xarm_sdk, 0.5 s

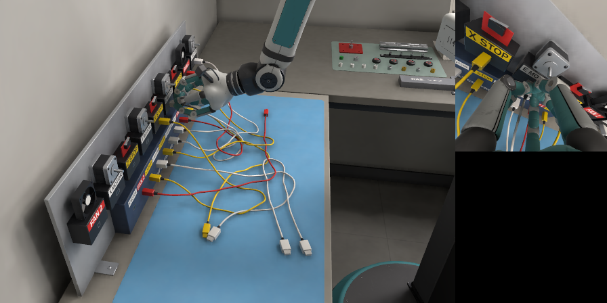R 721 -267 149, 87 -31 -38, -42 -86 -28, 4, tips 0 -6 141, 6 -1 140, 5 8 142, -3 14 143, -10 -12 143. Camera 723 708 688, -10 -80 -59, -99 14 -1
arm.set_servo_cartesian([720.7, -267.2, 148.7, -143.9, -62.0, -59.1])
arm.set_gripper_position(23)
arm.move_thumb(0.0, -6.4, 140.5)
arm.move_index(6.4, -0.5, 140.4)
arm.move_middle(4.8, 8.3, 141.8)
arm.move_ring(-2.6, 14.2, 143.2)
arm.move_little(-10.3, -12.3, 143.2)

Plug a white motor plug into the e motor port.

arm.set_servo_cartesian([732.8, -271.3, 149.3, -142.9, -62.5, -59.8])
arm.set_gripper_position(195)
arm.move_thumb(0.0, 18.8, 116.8)
arm.move_index(-28.1, 9.7, 99.9)
arm.move_middle(-18.1, -24.6, 99.1)
arm.move_ring(17.0, -24.0, 97.8)
arm.move_little(26.8, 13.2, 97.7)
